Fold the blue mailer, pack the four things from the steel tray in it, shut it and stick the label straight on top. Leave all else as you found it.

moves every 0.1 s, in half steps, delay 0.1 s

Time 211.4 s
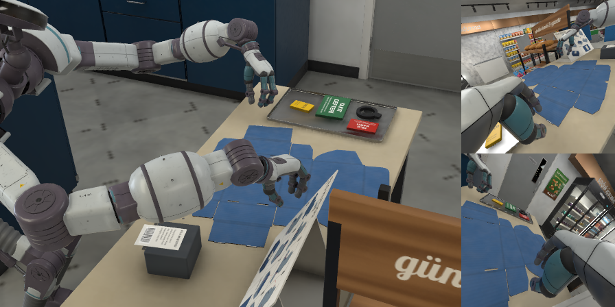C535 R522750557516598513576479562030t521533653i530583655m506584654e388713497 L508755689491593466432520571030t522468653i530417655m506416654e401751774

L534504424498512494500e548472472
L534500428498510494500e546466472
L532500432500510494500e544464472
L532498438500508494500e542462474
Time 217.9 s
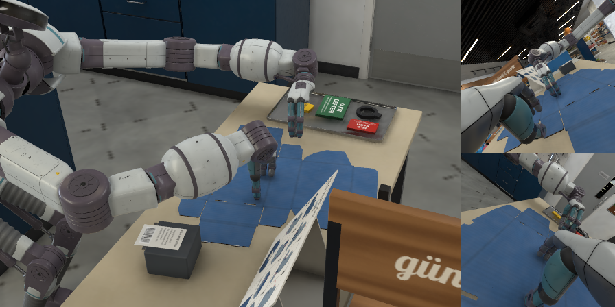C535 R507771597500600500527500596090t521502653i530613655m506612654e405719517 L536760649492584446512555583030t521468653i530417655m506416654e440728729

R500538498
R500540498m500501501
hold
Rm501502501
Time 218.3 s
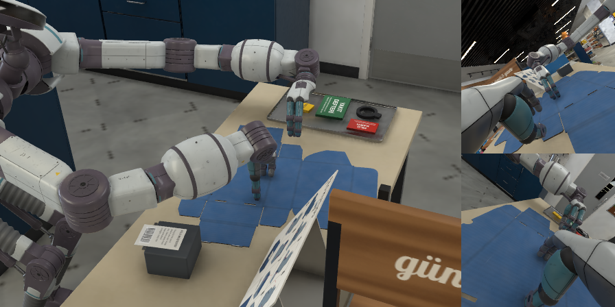C535 R507771598501600500527499596090t521501653i529612655m505612654e406720518 L535760649491584446514555583030t521468653i530417655m506416654e441728725

Ri501501500m501503501 L504506498500500500500
Rt500503501i501502500
hold
Rm500504502 L504514500
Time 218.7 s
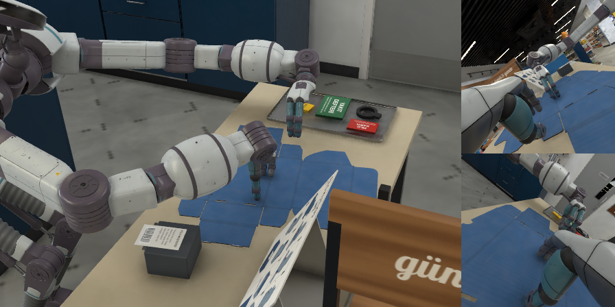C535 R507771598501600500527500596090t521501653i530612655m506612654e406720518 L535760649491584446514554583030t521468653i530417655m506416654e441728725

Ri500502500 L504532502
Rt500503500 L504546502
L504546498
Rt501504500i500499500m501505502 L504536498
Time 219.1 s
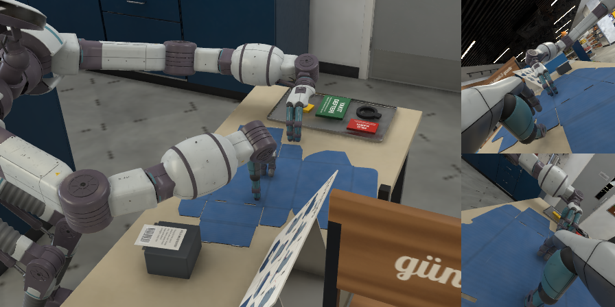C535 R507771598501600500527500596091t521501653i530614655m506612654e406720518 L535765649491584446514555583030t521468653i530417655m506416654e441730724

L504520498
Rm501506502
Rt501505501 Lt500505501
Lt500506501
Lt500507502
Rm500506501 L504510490t500508502
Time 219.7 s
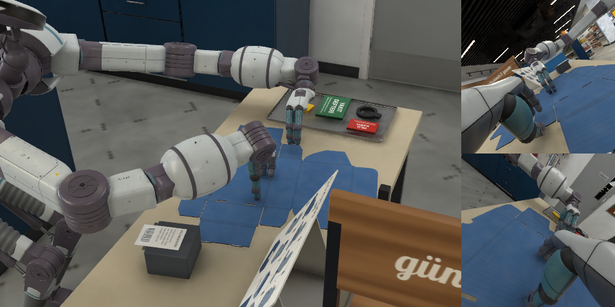C535 R507771598501600500527499596091t521502653i530613655m506612654e405720517 L535767649491584446514554583026t521463652i530417655m506416654e441732724

L502506484t500508502
L502508478t500508502
Rt501505500m501507501 L502510480t500507501e500498500
L502510486
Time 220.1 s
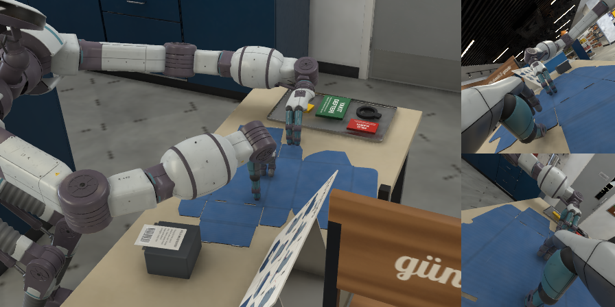C535 R507771598501600500527500596090t521502653i530613655m506613654e405720517 L534766647491584447514554583031t522468654i530417655m506416654e441732724

L504510490
L504508494t500501500
Rt501506501 L504504494t500499500
L504500494
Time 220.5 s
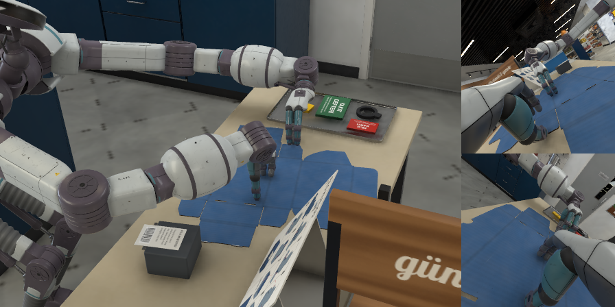C535 R507771597501600500527499596091t521502653i530613655m506613654e405720517 L534765646491584447514554583036t521473654i530417655m506416654e441730724

Rm500507502 L504494494t500496500
L504486494t500494499
Ri499499500 L504480492t500492499
L502476486t500490498
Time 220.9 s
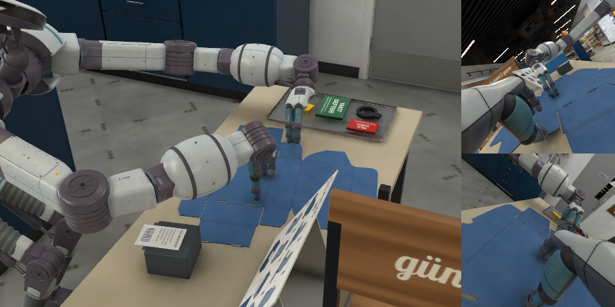C535 R507771597501600500527499596090t521502653i530613655m506613654e405720517 L534763645491584447514554583037t521474654i530417655m506416654e441730725

Rt501506501 L500472478t500490498
Ri500501500m500508502 L500468470t500488498
L498468460t501487498
Ri501500500 L496472450t501486498e504488494
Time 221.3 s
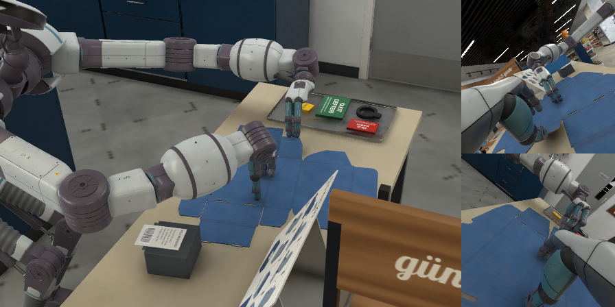C535 R507771598501600500527499596091t521502653i529613655m506612654e405720517 L533755643491584447514554583036t521474654i530417655m506416654e441728726

Rt501507501 L496484444t501485497e504492492
Rm500509501 L494498438t501486498
Rm500509501 L494512438t500494499
L496522446t499503501
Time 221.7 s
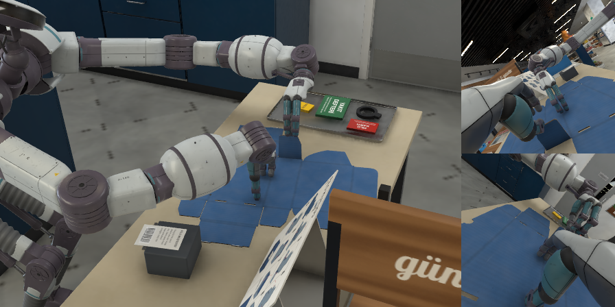C535 R507771597501600500527499596089t521504654i530613655m506614655e405720517 L531749633491585447514553583017t522454650i530417655m506416654e442725724

L498528454t499508502
R502540500500500502500 L498532458t498513503
L498534456t498517504
Rt501504500m501507501 L498538456t497520505e502512484
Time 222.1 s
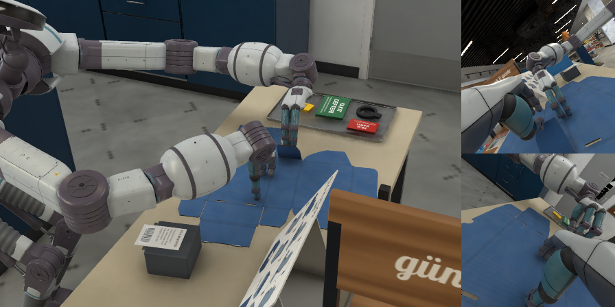C535 R507771597502600500527500596089t521504654i530613655m506614655e405720517 L529752623491584446514554583014t523452649i530417655m506416654e443727721

L498542460t497522505e500510486
L500546466t497520504
Rt501504500 L498540468t499510501
R500540500m500508501 L502528480t500505501
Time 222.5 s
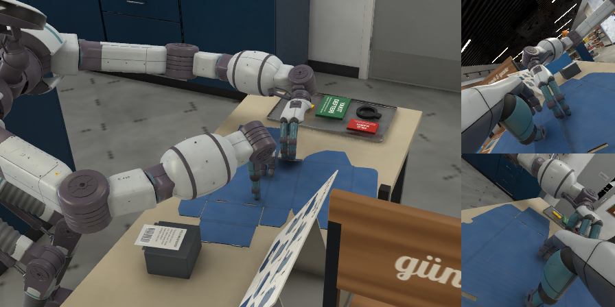C535 R507771597502600500527500596090t522503653i530613655m506613654e405720517 L528759616491584446514554583036t520474654i530417655m506416654e443730717

L504516494t501501500
Ri499501500m499508501 Lt501497500
Lt501495499
Lt501494499
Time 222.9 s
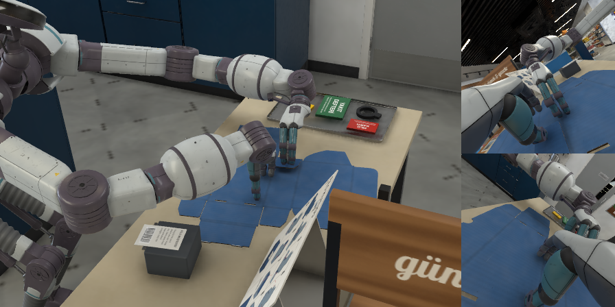C535 R507771597502600500527499596090t521503653i530613655m506613654e405720517 L527761614491584446514554583038t520475655i530417655m506416654e443732716

Rt501505501 Lt501494499
Lt501495499
L508510498t501496499
L510512498t500497500
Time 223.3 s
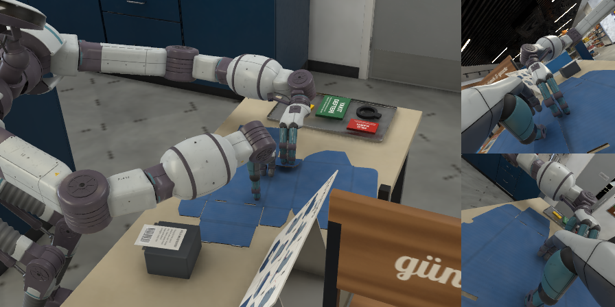C535 R507771597502600500527500596090t521503653i529614655m506613654e405720517 L527761614491584446514554583031t521469653i530417655m506416654e443732716

Ri501500500 L510512496t500498500
hold
hold
Rm500508502
Ri500499500
